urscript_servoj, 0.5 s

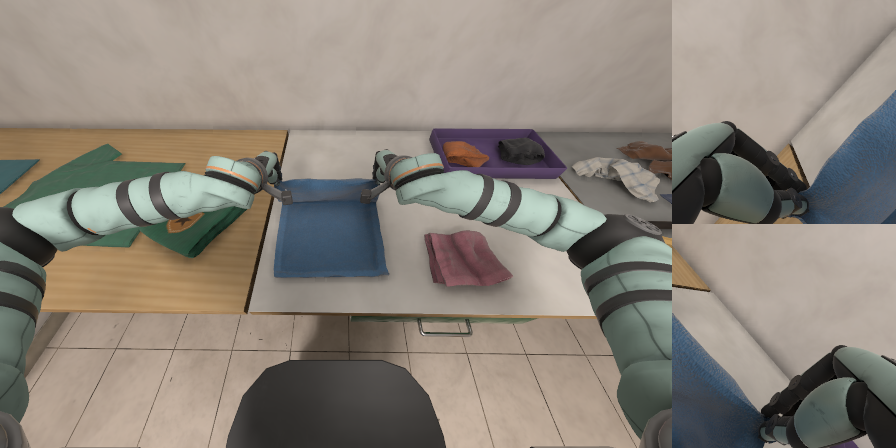R joints 66 49 -55 117 49 -94 100, 566 -103 951, 35 4 -94, 93 9 35, 0, tips 12 31 105, 19 43 106, 3 41 105. L joints 68 58 -60 121 50 -91 106, 559 142 952, 35 -2 -94, -94 4 -35, 0, tips 13 -33 105, 18 -44 106, 3 -41 105. Torso joints 216. Base. Head 0 45. Camera 155 0 1329, 58 0 -81, 0 -100 0
servoj([1.1442, 0.8599, -0.9594, 2.0419, 0.8575, -1.6373, 1.7429]) # right
rq_move(255) # right
set_thumb([0.012, 0.031, 0.105]) # right
set_index([0.019, 0.043, 0.106]) # right
set_middle([0.003, 0.041, 0.105]) # right
servoj([1.1908, 1.0177, -1.0516, 2.1101, 0.8724, -1.5828, 1.8422]) # left
rq_move(255) # left
set_thumb([0.013, -0.033, 0.105]) # left
set_index([0.018, -0.044, 0.106]) # left
set_middle([0.003, -0.041, 0.105]) # left
set_torso([0.216])
set_base([0.000, 0.000, 0.0000])
set_head([-0.0013, 0.7868])

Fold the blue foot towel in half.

servoj([1.1326, 0.8667, -0.9567, 2.0732, 0.8474, -1.6583, 1.7615]) # right
set_thumb([0.019, 0.074, 0.077]) # right
set_index([0.013, 0.013, 0.086]) # right
set_middle([0.005, 0.027, 0.097]) # right
servoj([1.1812, 1.0240, -1.0489, 2.1383, 0.8655, -1.6031, 1.8610]) # left
rq_move(254) # left
set_thumb([0.019, -0.075, 0.077]) # left
set_index([0.014, -0.014, 0.088]) # left
set_middle([0.004, -0.027, 0.096]) # left
set_base([0.000, 0.000, 0.0001])
set_head([-0.0024, 0.7875])
